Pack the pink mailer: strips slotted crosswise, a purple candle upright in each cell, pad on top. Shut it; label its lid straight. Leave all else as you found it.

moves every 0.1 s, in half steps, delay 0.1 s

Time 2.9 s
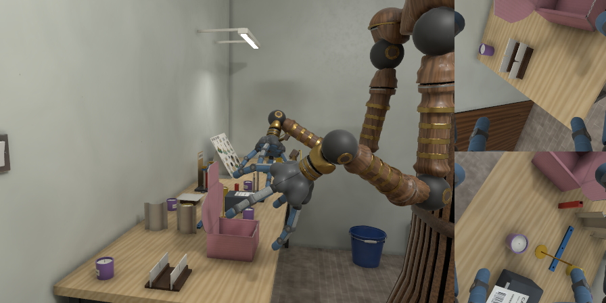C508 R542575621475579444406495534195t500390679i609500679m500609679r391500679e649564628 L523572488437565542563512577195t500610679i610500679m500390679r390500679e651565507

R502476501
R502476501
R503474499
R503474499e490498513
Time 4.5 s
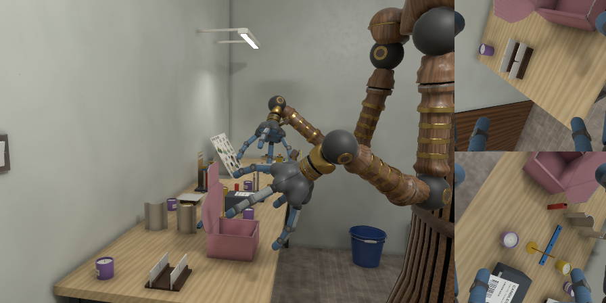C508 R542559621475579444406495534195t500390679i609500679m500609679r391500679e643562640 L523572488437565542563512577195t500610679i610500679m500390679r390500679e651565507

R502472501e492492529
R502482501e493494521
hold
hold
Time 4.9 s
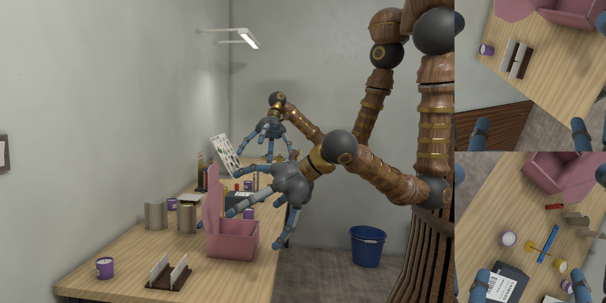C508 R542556621475579444406495534195t500390679i609500679m500609679r391500679e642561643 L523572488437565542563512577195t500610679i610500679m500390679r390500679e651565507

hold
hold
hold
R504498500
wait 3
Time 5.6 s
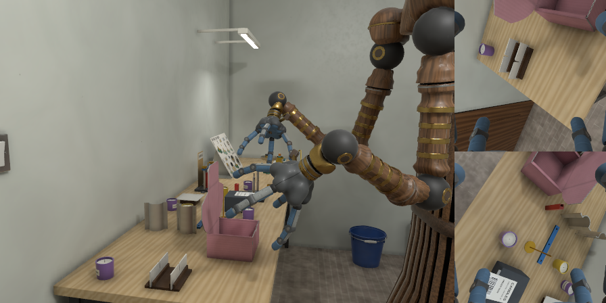C508 R543555621475579444406495534195t500390679i609500679m500609679r391500679e642561643 L523572488437565542563512577195t500610679i610500679m500390679r390500679e651565507

B501503499
B504512498
B508524496
B512535493
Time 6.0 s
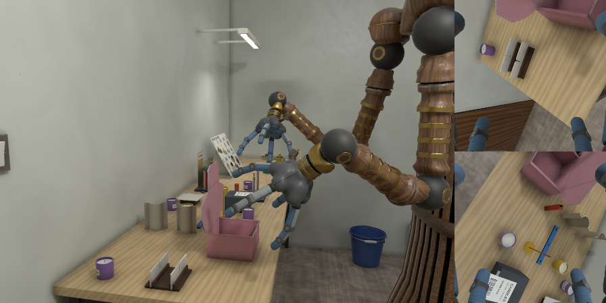C508 R541555618475578443406495535195t500390679i609500679m500609679r391500679e640561639 L521571485437565542563512576195t500610679i610500679m500390679r390500679e648565502

B515544491
B517552491
B519557490
B520560489
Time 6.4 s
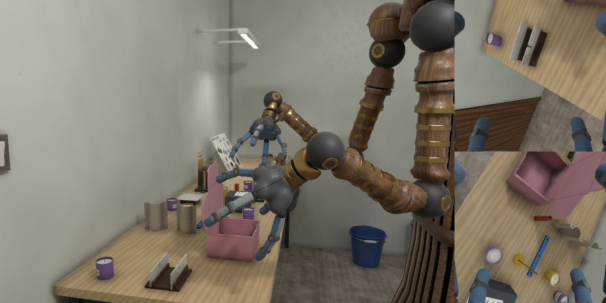C508 R533556603474579444407495537195t500390679i609500679m500609679r391500679e634561625 L509572470438565544565512575195t500610679i610500679m500390679r390500679e639565488

B520560488
B519558489
B518553490
B516547491
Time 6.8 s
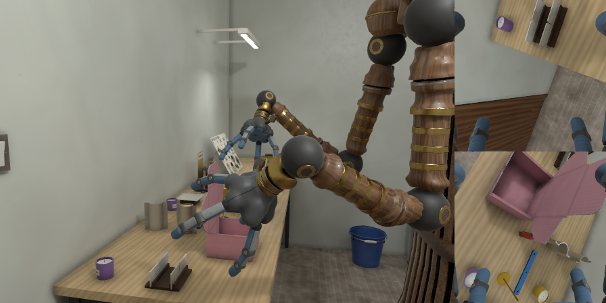C508 R521555581472579446409495540195t500390679i609500679m500609679r391500679e622561597 L492572450440565546568511572195t500610679i610500679m500390679r390500679e621565460

B513538492
B509528495
B505516497
hold
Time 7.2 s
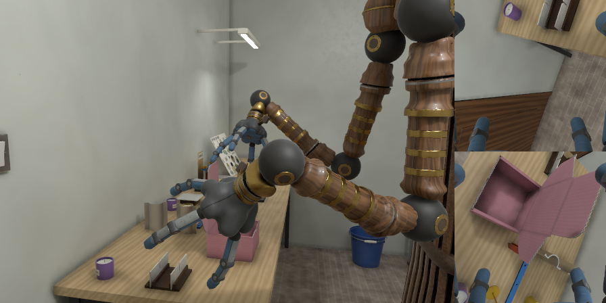C508 R515556572471579446409495542195t500390679i609500679m500609679r391500679e617561587 L484573441441565548569511571195t500610679i610500679m500390679r390500679e614565450

hold
hold
hold
hold
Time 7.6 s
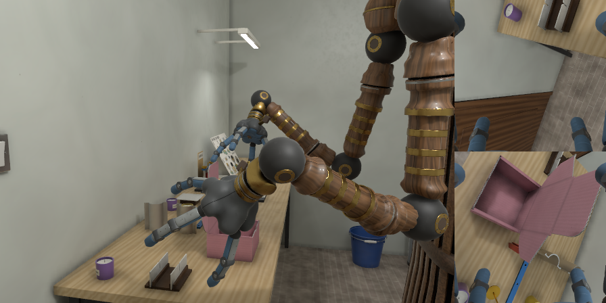C508 R516555573471579446409495542195t500390679i609500679m500609679r391500679e616561586 L484572442441565547570512571195t500610679i610500679m500390679r390500679e613565449

hold
hold
hold
hold
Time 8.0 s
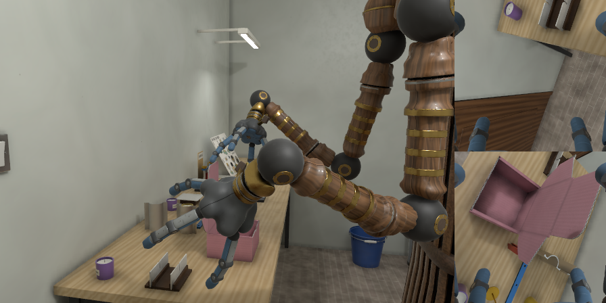C508 R515555572471579446409495542195t500390679i609500679m500609679r391500679e616561586 L484572441441565547569511571195t500610679i610500679m500390679r390500679e613565449

L488502512499510502500t500496500i496500500m500504500r504500500
L473510523498520504500t500490500i490500500m500510500r510500500
L455520535498532504500t500488500i488500500m500512500r512500500
L445526544498542506500t500490500i489500500m500511500r511500500
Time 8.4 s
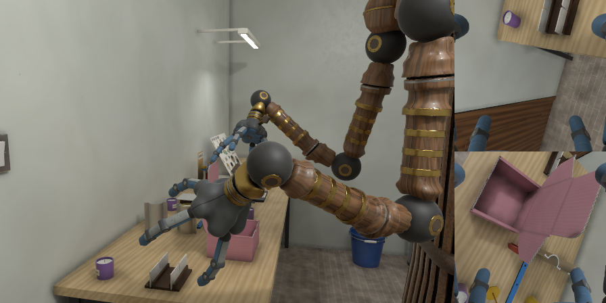C508 R515555572471579446409495542195t500390679i609500679m500609679r391500679e616561586 L478575446447564555579514560181t500600679i600500679m500400679r400500679e605565446

L439528548499548508500t500493500i489500500m500511500r511500500
L440530551496550509500t500495500i489500500m500511500r511500500
L443532548494548510500t500495500i489500500m500511500r511500500
L448534548494548510500t500494500i489500500m500511500r511500500
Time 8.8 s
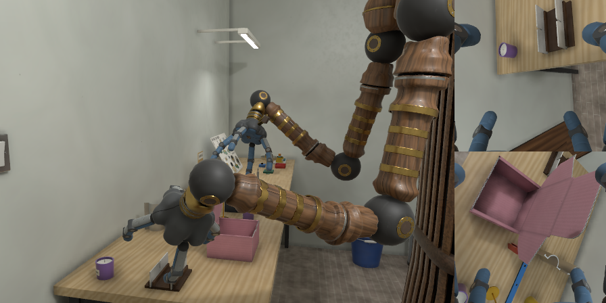C508 R515555572471579446409495542195t500390679i609500679m500609679r391500679e616561586 L465582457466563570594521527159t500592679i587500679m500413679r413500679e585563439

L453534545490548509500t500493500i489500500m500511500r511500500
L457534541486548512500t500492500i488500500m500511500r512500500
L465532537486546514500t500491500i488500500m500512500r512500500
L472528532485544515500t500491500i488500500m500512500r512500500
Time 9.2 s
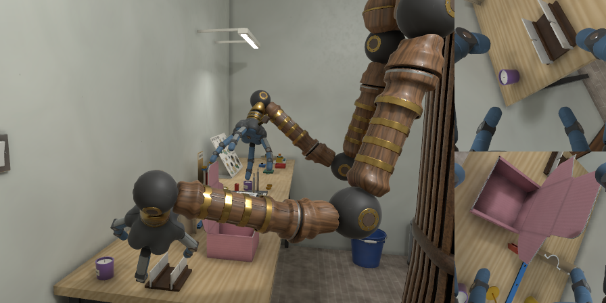C508 R515555572471579446409495542195t500390679i609500679m500609679r391500679e616561586 L456589466485566573596528494140t500584679i575500679m500424679r425500679e570558436

L478524528482544516500t500491500i488500500m500512500r512500500
L482520527482544518500t500491500i488500500m500512500r512500500
L486518524483544519500t500491500i488500500m500512500r512500500
L487518521483542519500t500489500i488500500m500512500r512500500
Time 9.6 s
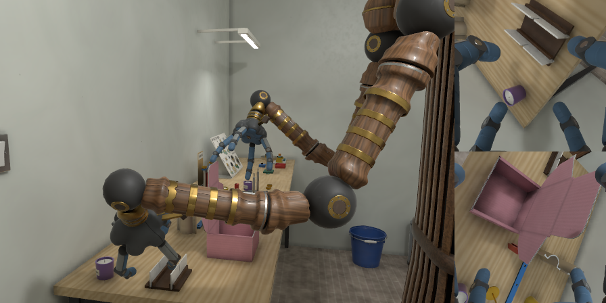C508 R515555572471579446409495542195t500390679i609500679m500609679r391500679e616561586 L451596472503575566581538454111t500571679i559500679m500440679r441500679e554550434

L490516520484540517500t500488500i488500500m500512500r512500500
L492512518487538516500t500488500i487500500m500513500r513500500
L496506514491528511500t500487500i487500500m500513500r513500500
L500502506492518508500t500487500i487500500m500513500r513500500
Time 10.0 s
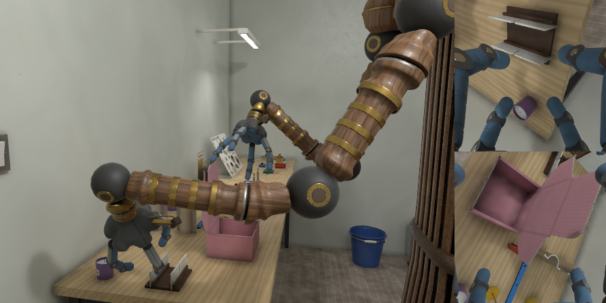C508 R515555572471579446409495542195t500390679i609500679m500609679r391500679e616561586 L449599476511582557560540431081t500556679i545500679m500455679r455500679e546546434

L501502503t500487500i487500500m500513500r513500500
Lt500487500i487500500m500513500r513500500
Lt500487499i494500499m500506499r506500499
Lt500487499i494500499m500506499r506500499
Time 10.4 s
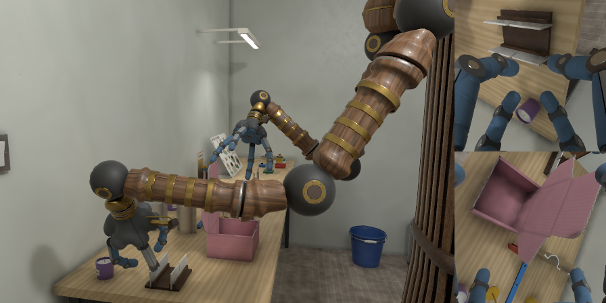C508 R515555572471579446409495542195t500390679i609500679m500609679r391500679e616561586 L449600476511583555557540428050t500539679i531500679m500469679r469500679e546545434

Lt500493500i498500499m500502499r502500499
Lt500496498i489500496m500511496r511500496
L504496500t500499500i499500500m500501500r501500500
Lt500499500i499500500m500501500r501500500
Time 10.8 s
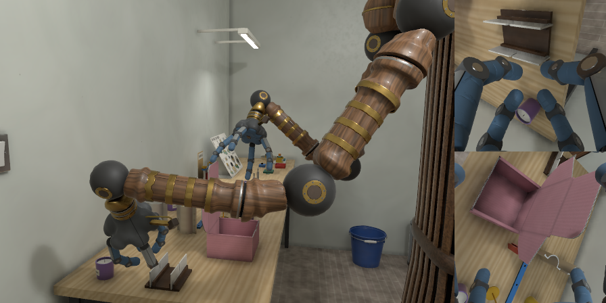C508 R515555572471579446409495542195t500390679i609500679m500609679r391500679e616561586 L449600476511583555557540428036t500531678i524500677m500476677r476500677e546545434

L504496500t500491497i490500495m500510495r510500495
Lt500500501i502500501m500498501r498500501
Lt500499500i500500501m500500501r500500501
L502498501t500494497i492500496m500508496r508500496
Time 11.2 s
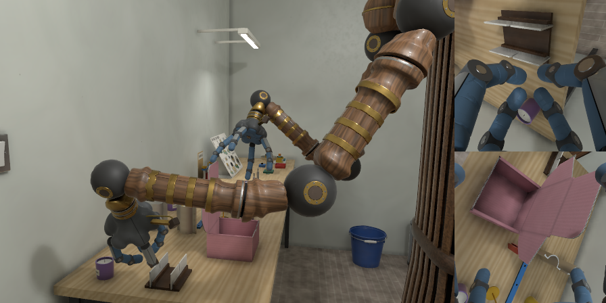C508 R515555572471579446409495542195t500390679i609500679m500609679r391500679e616561586 L450599476511583555557540428033t500529678i524500677m500476677r476500677e546546434

Lt500500501i502500501m500498501r498500501
Lt500495498i494500497m500507497r506500497
Lt500504503i509500504m500491504r491500504
Lt500502502
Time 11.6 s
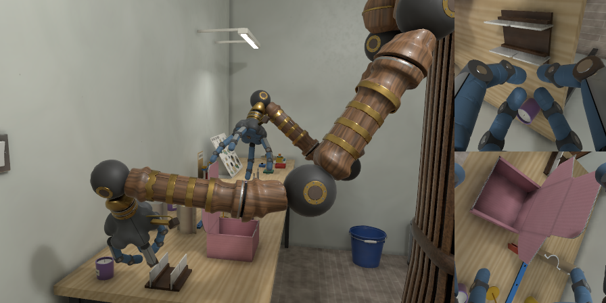C508 R515555572471579446409495542195t500390679i609500679m500609679r391500679e616561586 L450599476511583555557540428025t500525677i520500676m500480676r480500676e546546434

hold
hold
L504512510
L506528518
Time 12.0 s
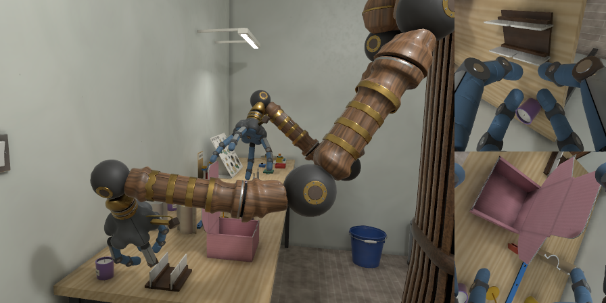C508 R515555572471579446409495542195t500390679i609500679m500609679r391500679e616561586 L449600476511583555557540428035t500528679i527500678m500473678r473500678e546546434

L508538523
L509538525
L509534525
L507528520
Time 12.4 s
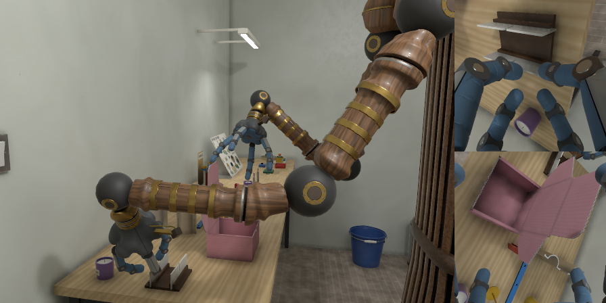C508 R515555572471579446409495542195t500390679i609500679m500609679r391500679e616561586 L451609482512583555557540428035t500528679i527500678m500473678r473500678e547546437

L506524516
L506524516
L505522515
L505518513
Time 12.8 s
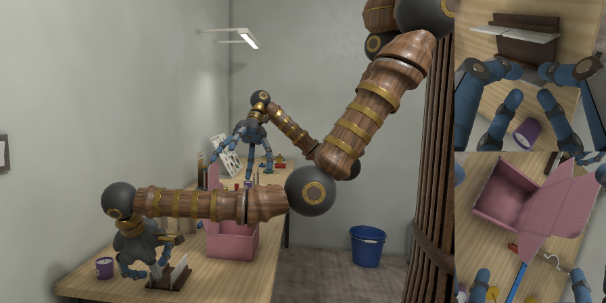C508 R515555572471579446409495542195t500390679i609500679m500609679r391500679e616561586 L452615485512583555557540428035t500528679i527500678m500473678r473500678e547547438

L505510509
hold
hold
hold
hold
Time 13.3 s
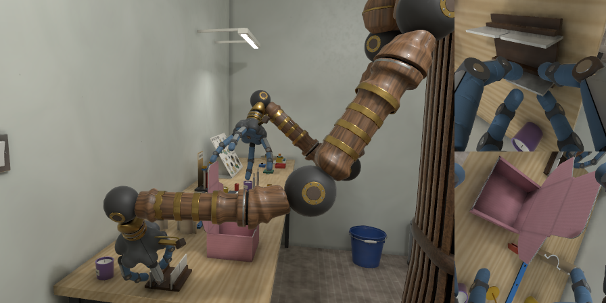C508 R515555572471579446409495542195t500390679i609500679m500609679r391500679e616561586 L452616487511583555557540428035t500528679i527500678m500473678r473500678e548547439

R493484491493506497500t500503500i498500500m500498500r502500500 Lt500496499i498500500m500502500r502500500
R483470478482512492500t500508500i492500500m500492500r508500500 Lt500494499i496500500m500504500r504500500
R471458466470518488500t500512500i488500500m500488500r512500500 Lt500495500
R461450458463522485500t500510500i489500500m500489500r511500500 Lt500496500i495500500m500504500r504500500
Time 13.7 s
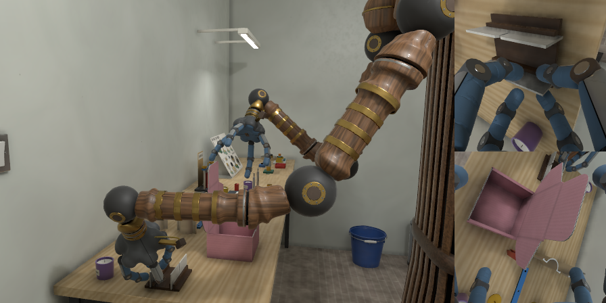C508 R512551569470575441412503548188t500396679i604500679m500604679r396500679e615561587 L452616487511583555557540428029t500523678i525500679m500475679r475500679e548547439

R456452454458524482500t500508500i489500500m500489500r511500500 Lt500496500i496500500m500504500r504500500
R454458450455524479500t500505500i489500500m500489500r511500500 Lt500495500i495500500m500504500r504500500
R452466450455522479500t500505500i489500500m500489500r511500500 Lt500496500i495500500m500505500r505500500
R449472451455520477500t500506500i489500500m500489500r511500500 Lt500496500i495500500m500505500r505500500
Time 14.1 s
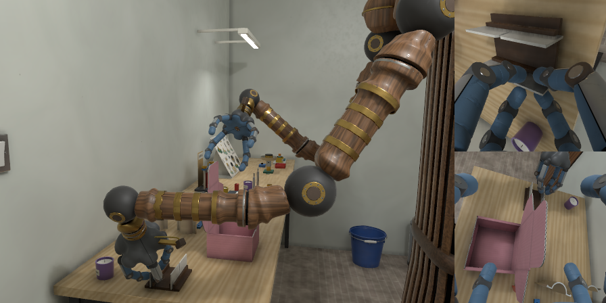C508 R501540556470557423426537557161t500407679i588500679m500588679r412500679e607558591 L452616487511583555557540428018t500518679i519500679m500480679r480500679e548547439

R449478451454518474500t500507500i489500500m500489500r511500500 Lt500495500i495500500m500505500r505500500
R449480451452516474500t500508500i489500500m500489500r511500500 L503496499i495500500m500505500r505500500
R448484452453514472500t500508500i489500500m500489500r511500500 L503482499t500495500i495500500m500505500r505500500
R448488452456512471500t500509500i489500500m500489500r511500500 L502466501t500500499i494500500m500505500r501500500
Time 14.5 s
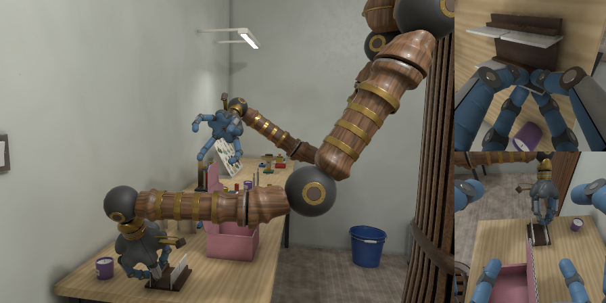C508 R489535545470535411445569546138t500417679i575500679m500575679r425500679e602557590 L452615486511583555557540428009t500513679i514500680m500485680r485500680e548547439

R449488451456510471500t500509500i488500500m500488500r512500500 L502450501t500499499i498500499m500502499r503500499
R449488451456506471500t500509500i488500500m500488500r512500500 L504440502501496498500t500495497i493500495m500508495r508501495
R454488455458504472500t500509500i488500500m500488500r512500500 L509432504504482491500t500490495i488499492m501512492r514501492e505502493
R458488461461502473500t500511500i488500500m500488500r512500500 L518432510508466482500t500489494i485499491m501514491r515501491
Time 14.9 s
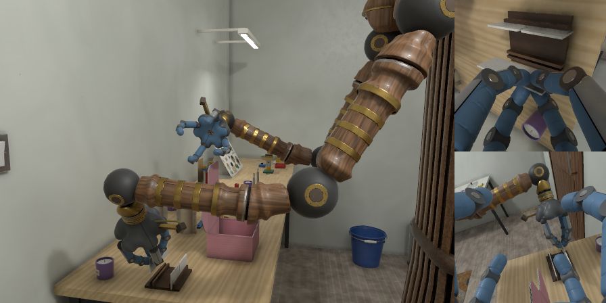C508 R478532534473513405466591522113t500428679i561500679m500561679r439500679e596555589 L452603487510582556563539432005t500512678i512500679m499487678r487500679e550548438

R470490468470502479500t500512500i487500500m500487500r513500500 L523434512510458476500
R482492480480502485500t500512500i487500500m500487500r513500500 L524438514512456472500
R493496491t500512500i487500500m500487500r513500500 L524440516514456471500
Rt500513500i487500500m500487500r513500500 L524440516514458471500
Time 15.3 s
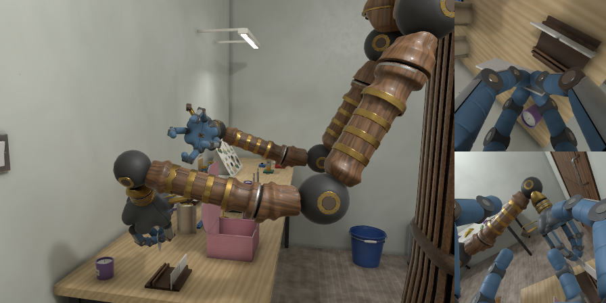C508 R473530529473501404477597508083t500443679i546500679m500546679r454500679e593554587 L456589490505576565587529460004t500512678i512500678m499488678r487499678e556552439

Rt500513499i487500499m500487499r513500499 L522440514514458471500
Rt500513499i487500499m500487499r513500499 L522440514515458469500
Rt500513500i487500500m500487500r513500500 L522440514516460468500
Rt500511500i493500500m500493500r507500500 L522440514518460466500
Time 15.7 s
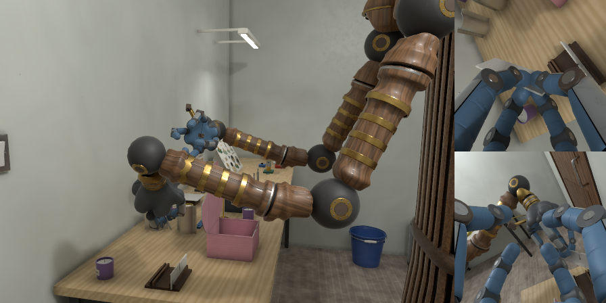C508 R473530529473501404477597508052t500460679i531500679m500531679r469500679e593554587 L461575493499569573599510492004t500512678i512500678m499488678r487499678e562555441

Rt500511500i495500500m500495500r505500500 L522440514518462466500
Rt500512500i497500500m500497500r503500500 L524440516518464466500
Rt500502499i494500498m500494498r506500498 L524440516519464465500
Rt500501500i498500500m500498500r502500500 L522440514519466465500m502512493r514503492
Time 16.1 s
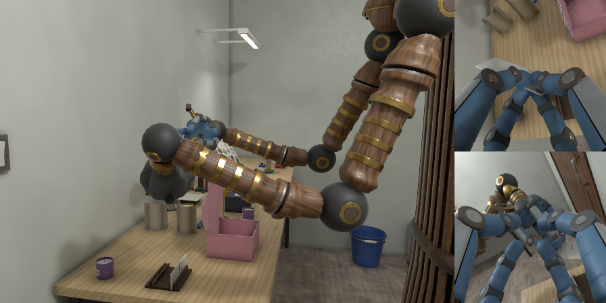C508 R473530529473501404477597508033t500472679i525500679m500525679r475500679e593554587 L465562496493560580597484521004t500512678i512500678m499488678r487499678e568558443

Rt500501500 L522442514520466463500
Rt500506499i496500498m500496498r504500498 L522442514522468464500
Rt500501500i501500500m500501500r499500500 L521440513522470462500
Rt500500499i499500499m500499499r501500499 L522440514522470462500
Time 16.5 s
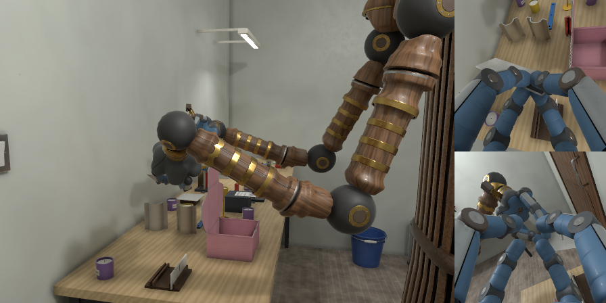C508 R473530529473501404477597508028t500475678i522500678m500522678r478500678e593554587 L469549499487550586580455538004t500512678i512500678m499488678r487500678e572559444

Rt500503499i495500498m500495498r505500498 L522440514522472462500
Rt500500501i500500501m500500501r499500500 L522442514523474460500
Rt500503499i496500498m500496498r504500498 L522442514525474461500
Rt500506497i492500496m500492496r508500496 L522442516525474461500
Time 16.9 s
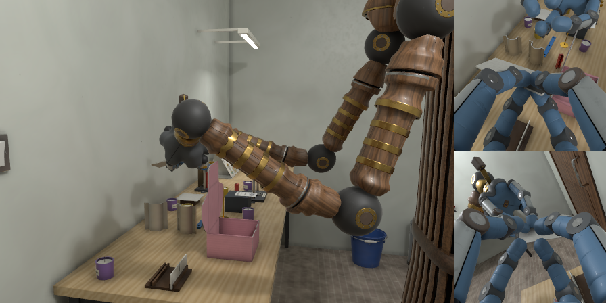C508 R473530529473501404477597508027t500475678i521500678m500521678r479500677e593554587 L473536502481539590554427543004t500512678i512500678m499488678r487500678e576561445

Rt500501501i504500501m500504501r497500502 L522444514524478462500
Rt500498502i506500503m500506503 L519448512523482466500
L514460508518486473500
R502498501 L511474505511492483500
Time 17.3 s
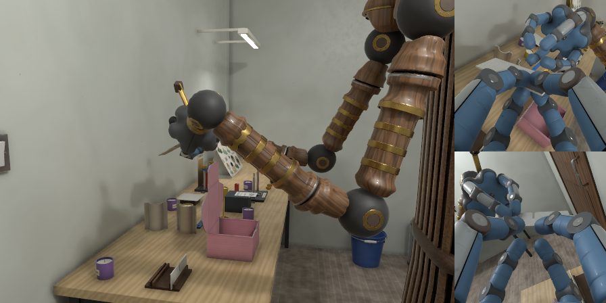C508 R473530529473501404477597508027t500476679i523500678m500523678r478500678e593554587 L476526505477531592530412536004t500512678i512500678m499488678r487500678e579561446

L507488503508496492500
hold
Lm503512493r513504492
hold
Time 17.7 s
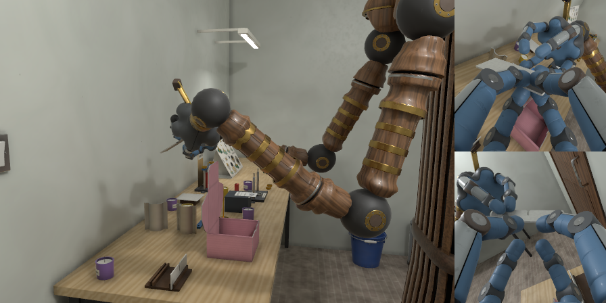C508 R473530529473501404477597508029t500475679i524500679m500524679r476500679e593554587 L477524505476528593523409533004t500512678i512500678m500488678r487500678e580562446

hold
hold
R502496486500502500500
R500496474
R498496469500502500500
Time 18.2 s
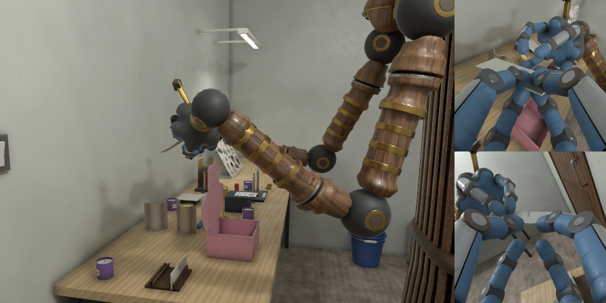C508 R473530527472501404477597508029t500475679i524500679m500524679r476500679e593554587 L477524505476528593523409533004t500512678i512500678m500488678r487500678e580562446

R497496471
R496498472502502501500e495498502
R497498477
R497496481
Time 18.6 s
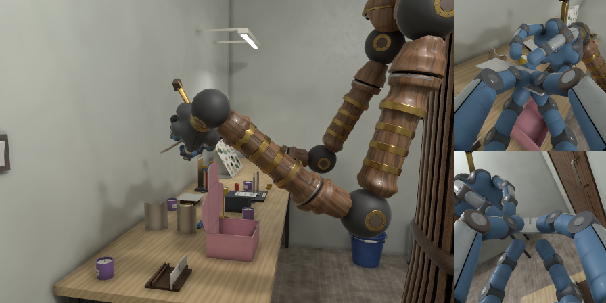C508 R471529520471502404477597509029t500475679i524500679m500524679r476500679e593554586 L477524505476528593523409533004t500512678i512500678m500488678r487500678e580562446

R499498482
R499500491
R501498498
R502498501
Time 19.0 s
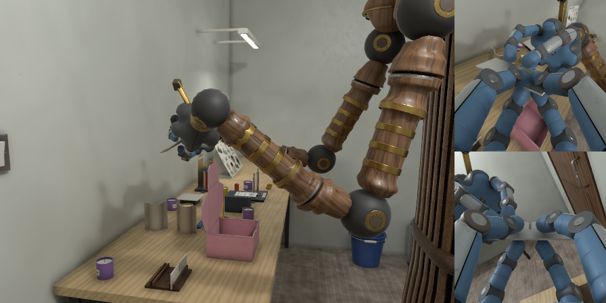C508 R470529518471502404477597509029t500475679i524500679m500524679r476500679e592554585 L477524505476528593524409533004t500512678i512500678m500488678r487500678e580562446

Lm504511493r513505492
Rt500503500i497500500m500497500r503500500
Rt500505500i495500500m500495500r505500500
Rt500505500i495500500m500495500r505500500
Rt500505500i495500500m500495500r506500500
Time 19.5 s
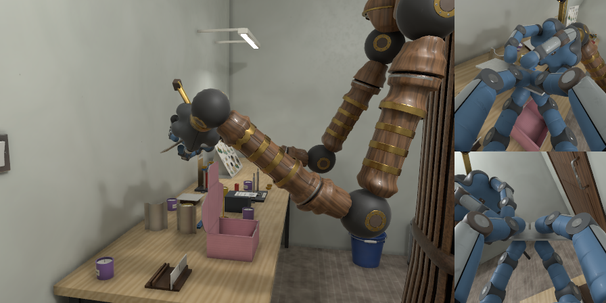C508 R470530518471502404477597509021t500479679i521500679m500520679r480500679e592554585 L477524505476528593524409533005t500512678i512500678m500487678r487500678e580562446

Rt500505500i495500500m500495500r506500500
Rt500505500i494500500m500494500r506500500
Rt500505500i494500500m500494500r506500500
Rt500505500i494500500m500494500r506500500
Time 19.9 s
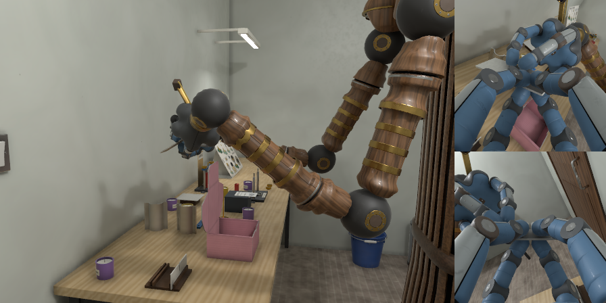C508 R470530518471502404477597509010t500485679i515500680m500515680r485500680e592554585 L477524505476528593524409533005t500512678i512500678m500487678r487500678e580562446

Rt500501500m500498499r502500499
Rt500504497i493500495m500493495r507500495
Rt500507495i488500492m500488492r513499492
Rt500510493i485501490m501484490r517499490 Li485499491m504511494r513505493
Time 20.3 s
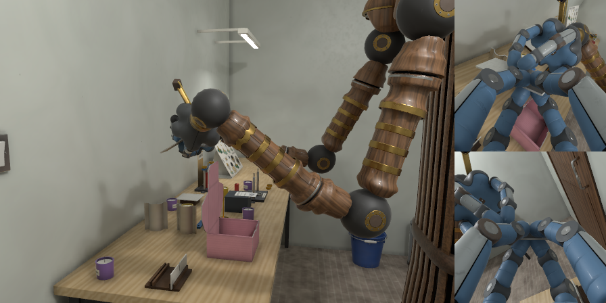C508 R470530518471502404477597509007t500487679i512499679m499513679r487501679e592554585 L477524505476528593524409533005t500512678i512500678m500487678r487500678e580562446

Ri486501492m501486492r515499491
Rt500509495
hold
Ri487502492
hold
Lt500492496i489499494m503508496r510504495
Lt500497499i496500498m501503499r503502498
Lt500501500i501500500m500499500r499500500
Lt500501500i501500500r499500500
Lt500502499i502500499m501498499r498500499
Lt500502499i502500499m501498499r498501499
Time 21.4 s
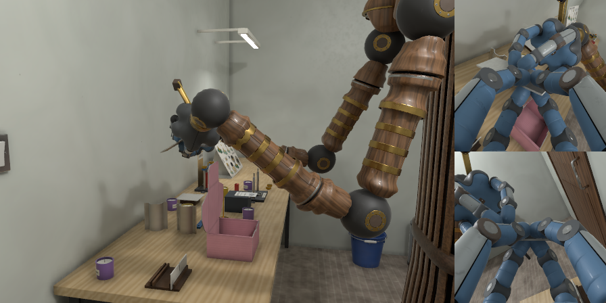C508 R470530518471502404477597509005t500488678i512499678m500512678r488501678e592554585 L477524505476528593524409533009t500514679i514501679m499486678r485499679e580562446

Lt500506500i507499500m501494500r494501500
Rr514498491 Lt500513500i512499500m501487500r489501500
Lt500516501i516499501m500483501r485500501
Li513500501m500488501
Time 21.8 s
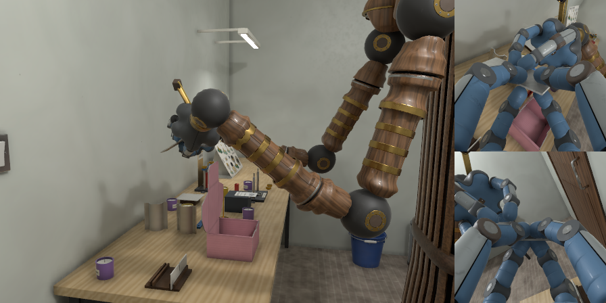C508 R470530518471502404477597509005t500488678i512499678m500512678r488500678e592554585 L477524505476528593524409533031t500526678i524500678m500475678r476500678e580562446

Lm500493501r492500501
hold
hold
hold
Ri487503492m502487493r514497492 L503496497
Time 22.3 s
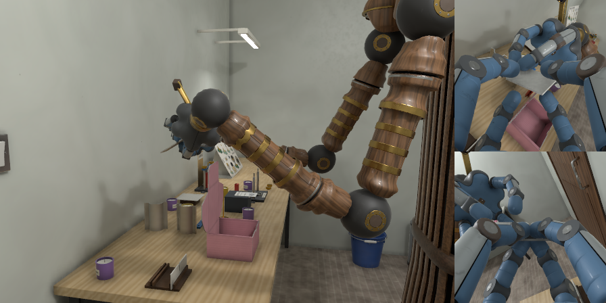C508 R470530518471502404477597509005t500488678i512499678m500512678r488500678e592554585 L477524505476528593524409533044t500532679i532500679m500468679r468500679e580562446

L508492482
L511486463
L513482447
R504498502 L515484439498500499500
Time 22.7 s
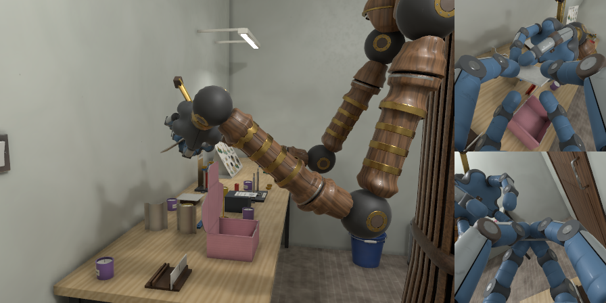C508 R470530518471502404477597509005t500488678i512499678m500512678r488500678e592554585 L479521498476528593524409533044t500532679i532500679m500468679r468500679e580562445

R509498519 L504498432489494500500
R513500536502500501500 L491514427482488501500
R512512529514500502500 L481530421474484500500
R508528508530498502500 L474540418468480500500
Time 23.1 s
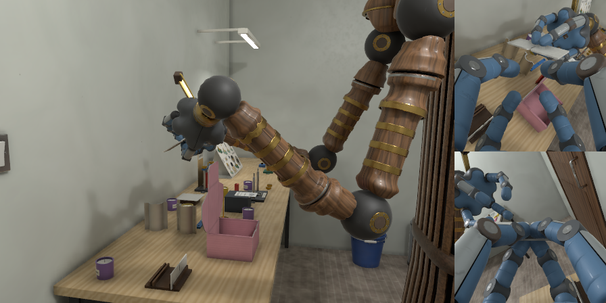C508 R472530523470504405477597511005t500488678i512499678m500512678r488500678e593554586 L478524484470536588521412543044t500532679i532500679m500468679r468500679e579561443

R500544485544496503500 L471544414466478499500
R493556465553496503500 L471546414466478499500
R491562453556494502500 L471546414465478501500
R493564454558492502500 L471546414465478501500
